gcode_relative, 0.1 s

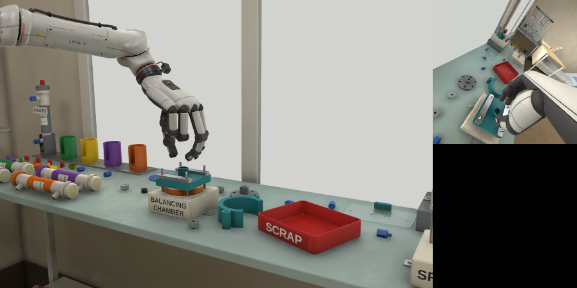R 542 -355 151, 0 0 -100, -15 -99 0, 36, tips 21 38 177, 34 95 177, 9 96 178, -14 57 94, -31 56 84. Camera -391 -882 375, 89 41 -19, 42 -91 -1

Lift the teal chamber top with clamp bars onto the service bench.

G91 G1 X-0.2 Y0.0 Z-3.3 A0.0 B0.0 C0.0 S36.5
